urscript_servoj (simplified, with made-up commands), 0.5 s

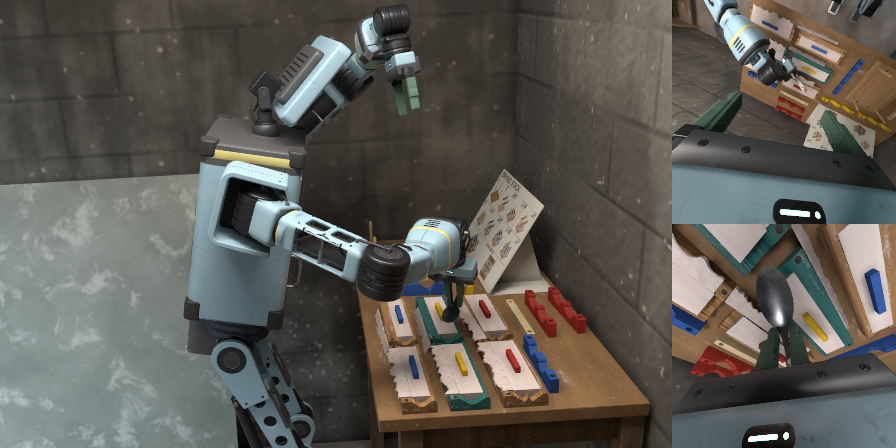R joints 83 40 -81 100 77 -76 -5, 484 -151 108, 10 21 -97, -90 44 0, 15. L joints 142 -1 -74 61 118 -103 83, 383 -82 589, 14 -25 -96, -13 96 -26, 110. Torso joints 501. Base. Camera 159 -1777 877, 2 95 -32, 100 -4 -5
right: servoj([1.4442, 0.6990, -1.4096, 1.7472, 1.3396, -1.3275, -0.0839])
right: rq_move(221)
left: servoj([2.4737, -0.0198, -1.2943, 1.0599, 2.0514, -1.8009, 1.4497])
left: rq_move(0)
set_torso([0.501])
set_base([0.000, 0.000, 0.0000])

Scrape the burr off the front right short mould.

right: servoj([1.4709, 0.5546, -1.3957, 1.4292, 1.4376, -1.3476, -0.5209])
right: rq_move(255)
left: servoj([2.4741, -0.0196, -1.2942, 1.0608, 2.0515, -1.8008, 1.4504])
set_base([0.000, 0.000, -0.0002])
